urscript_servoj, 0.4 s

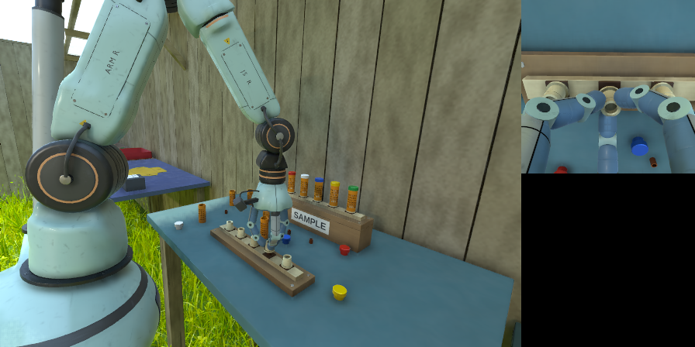R joints 25 10 132 6 31 -90, 298 -146 63, -1 0 -100, 49 87 -1, 11, tips 0 -11 145, 13 7 146, -13 7 145. Torso joints 280. Base. Camera -57 -517 346, 64 74 -22, 76 -65 2
servoj([0.4369, 0.1796, 2.3101, 0.0972, 0.5386, -1.5724])
rq_move(235)
set_thumb([0.000, -0.011, 0.145])
set_index([0.013, 0.007, 0.146])
set_middle([-0.013, 0.007, 0.145])
set_torso([0.280])
set_base([0.000, 0.000, 0.0000])

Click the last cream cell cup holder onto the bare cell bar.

servoj([0.4395, 0.2143, 2.3131, 0.1051, 0.5010, -1.5834])
rq_move(223)
set_thumb([0.000, 0.011, 0.130])
set_index([-0.018, -0.009, 0.121])
set_middle([0.018, -0.008, 0.122])
set_base([0.000, 0.000, -0.0001])
